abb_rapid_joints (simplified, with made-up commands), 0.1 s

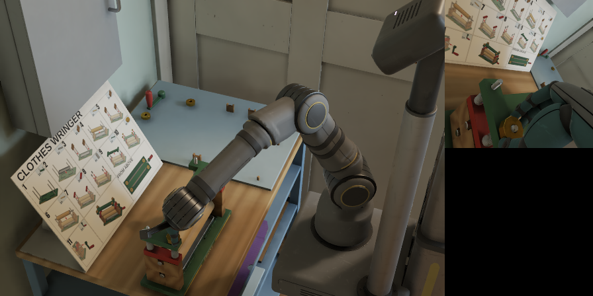R joints -28 23 33 92 -45 88 126, 378 266 187, 0 1 -100, 57 -82 -1, 23, tips 12 20 104, 17 56 105, 3 54 105. Torso joints 429. Base. Camera -86 1102 1249, 29 -70 -65, -93 -38 -1
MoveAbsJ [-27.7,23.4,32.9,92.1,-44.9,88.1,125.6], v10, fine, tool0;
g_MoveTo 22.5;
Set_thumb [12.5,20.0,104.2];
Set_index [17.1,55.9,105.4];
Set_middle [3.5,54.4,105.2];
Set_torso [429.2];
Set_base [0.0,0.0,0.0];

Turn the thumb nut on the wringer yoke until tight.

MoveAbsJ [-32.9,35.0,27.7,74.6,-36.6,105.7,146.1], v800, fine, tool0;
g_MoveTo 7.6;
Set_thumb [15.9,33.4,101.0];
Set_index [16.8,45.3,102.4];
Set_middle [4.1,49.4,103.3];
Set_base [0.1,0.1,0.0];
